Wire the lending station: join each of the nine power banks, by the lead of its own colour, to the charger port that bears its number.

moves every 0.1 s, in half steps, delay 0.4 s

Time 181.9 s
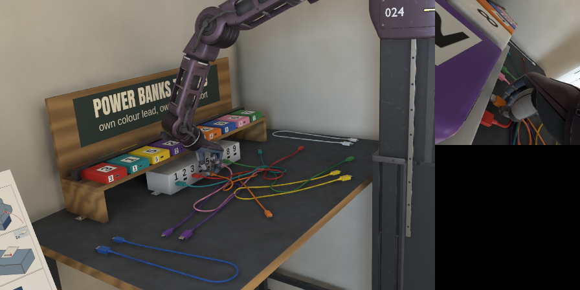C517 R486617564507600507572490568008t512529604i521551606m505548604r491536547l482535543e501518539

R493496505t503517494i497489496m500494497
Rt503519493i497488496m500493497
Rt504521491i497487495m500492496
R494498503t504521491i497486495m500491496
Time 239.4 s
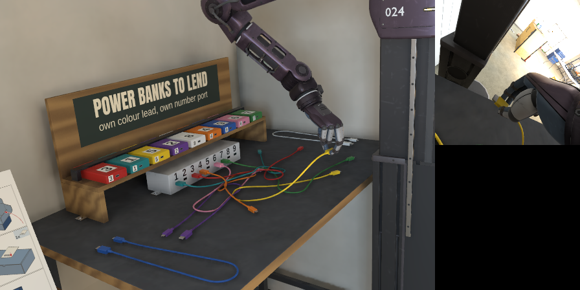C517 R561595528499600501567501426010t513528604i519551605m505550606r492535548l482534544e504499555

R458504504500462500500
R458504506500462500500e506492511
R458504506500462500500
R457502509500464500500
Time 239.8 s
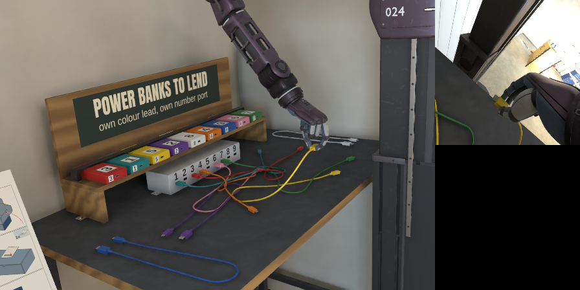C517 R551592527499600501585501448010t512528604i519551605m505551606r491535547l482535543e504491555

R457502509500464500500
R457504507500462500500
R457504507502462500500
R457506511502462502500
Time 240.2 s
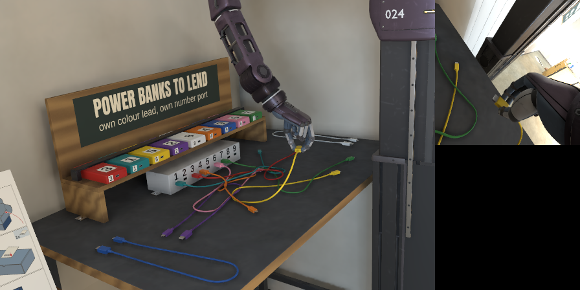C517 R542593529500600500596500473010t512528604i519551605m505551606r491535547l482535543e505489556

R460510516500462502500
R463516522500462500500
R466522528500462500500
R467526533500462500500
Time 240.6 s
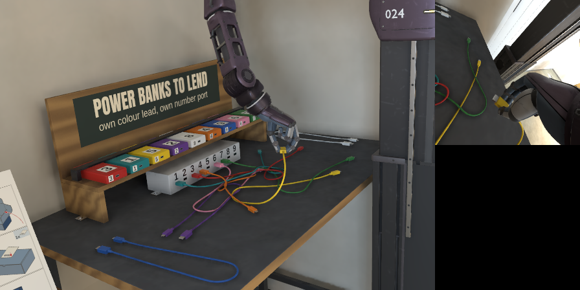C517 R533594531500600500600500501010t512528604i519551605m505551606r491535547l482535543e504491555

R467528537502464502500
R468530539502462502500
R468530541500462500500
R470528539500462500500
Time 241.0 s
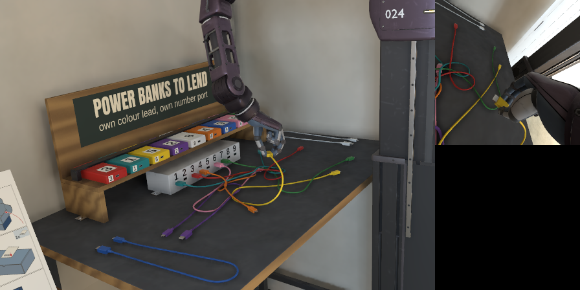C517 R525598537500600499596500529010t512528604i519551605m505551606r491535547l482535543e503494553

R470528539500462502500
R470528539500462502500
R469528537500464502500
R473526533502468500500
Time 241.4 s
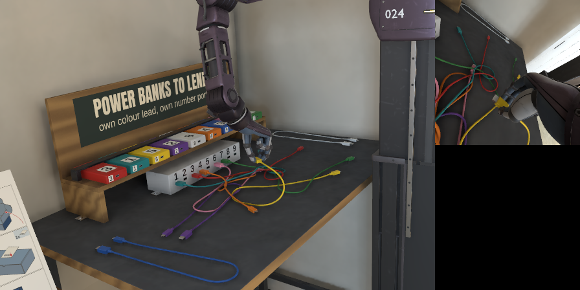C517 R518605546500600499584500554010t512528604i519551605m505551606r491535547l482535543e502499551

R480518525502476500500
R486510516500484502500
R495504507500492502500
hold
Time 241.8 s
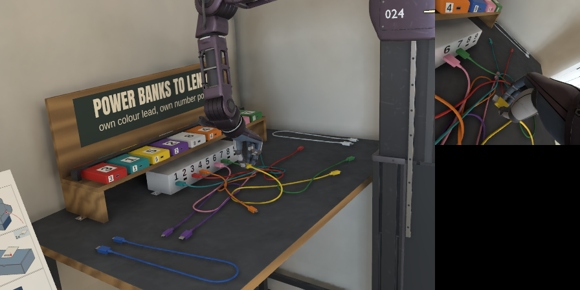C517 R511611555500600499567500574010t512528604i519551605m505551606r491535547l482535543e501503550

hold
hold
R489502506
R478504514502502500500
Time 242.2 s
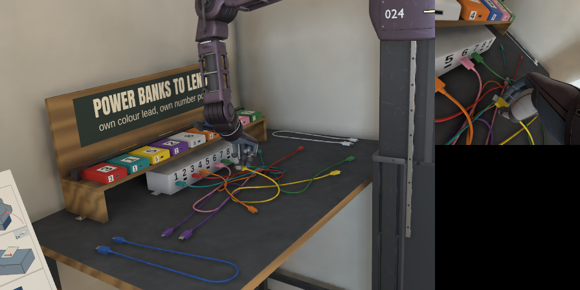C517 R509613557500600500561500579010t512528604i519551605m505551606r491535547l482535543e501504549

R476504516e497506490
R487502508502502500500e494504487
R496498501e497502494
hold
hold
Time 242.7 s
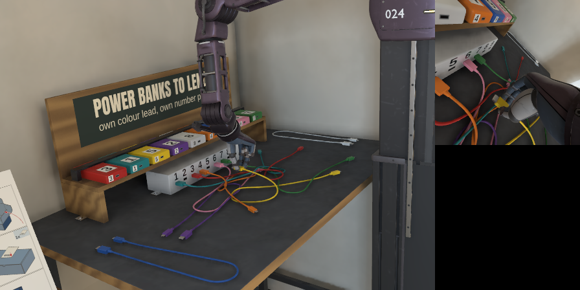C517 R506613559500600500562500579010t512528604i519551605m505551606r491535547l482535543e501505548

Rm500488494r500501500
R502496498
R508484497500498500500
R515468494
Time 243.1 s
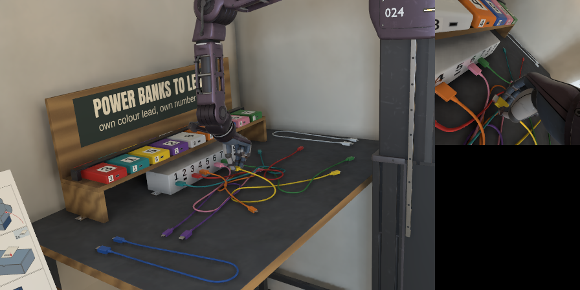C517 R505613560500600501562499578010t512528604i519551605m505551606r491535547l482535543e501505548

R525448492500496500500
R531434491500494500500
R527442492498494500500
R519460493498496500500
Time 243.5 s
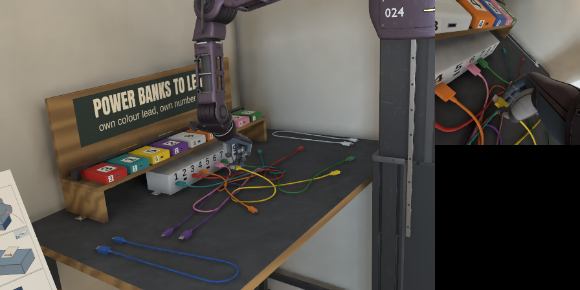C517 R506611560500600501562499579010t512528604i519551605m506551606r491536547l482535543e501502549

R510480497
hold
hold
hold
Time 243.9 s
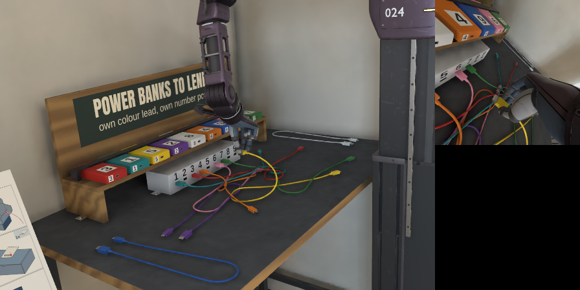C517 R511600558500600500559500581010t512528604i519551605m506551606r491536547l482535543e504492555

hold
hold
R504500497
hold
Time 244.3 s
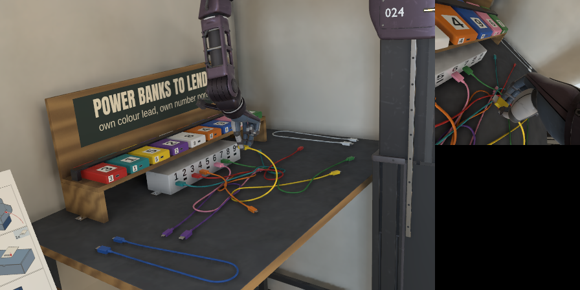C517 R512598558500600500558500581010t512528604i519551605m506551606r491536547l482535543e504491555

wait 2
R504500497492504503500
R506504497485508508500
R506504497479510511500
R506504497476512512500
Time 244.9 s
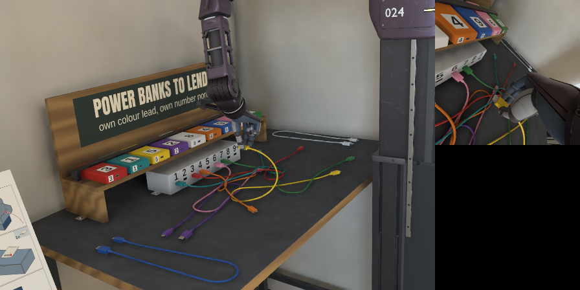C517 R512598558500600500558500581010t512528604i519551605m506551606r491536547l482535543e504491555

R506504497472514514500
R504504497472514514500
R505504495472512514500
R505504495472510514500
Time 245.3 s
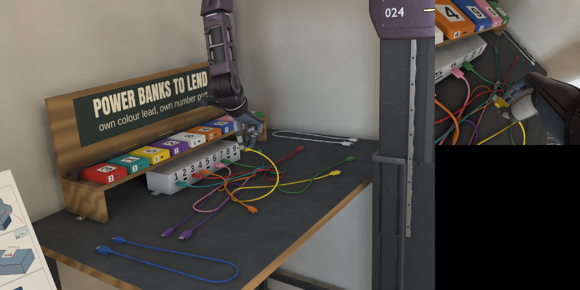C517 R512599557492599486563516576010t512528604i519551605m506551606r491536547l482535543e506488557

R505504495474510514500
R505504495474510512500t503522491m499487493
R505504495476508512500
R505504495477506512500
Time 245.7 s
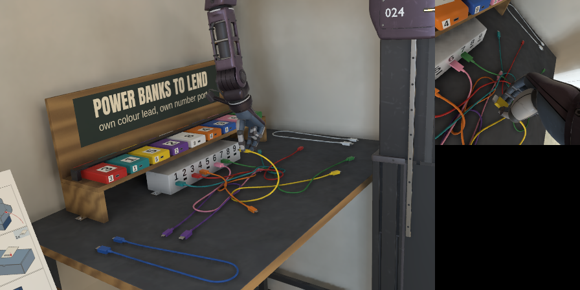C517 R513600556480592467567537564010t512528604i519551605m506551606r491536547l482535543e507485559

R507504493477506512500
R507504493479506509500
R505504495486502504500
hold
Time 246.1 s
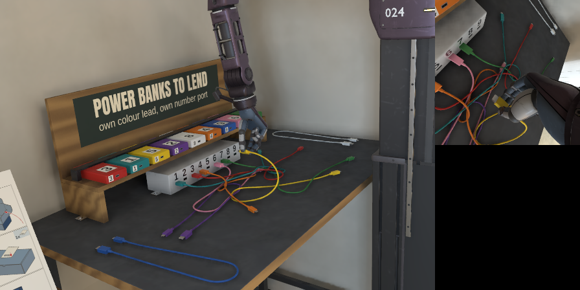C517 R513601556469583453566554552010t513527605i519550605m506550605r491536547l482535543e507485559

hold
hold
R501502494492502499500
R501504494485502496500
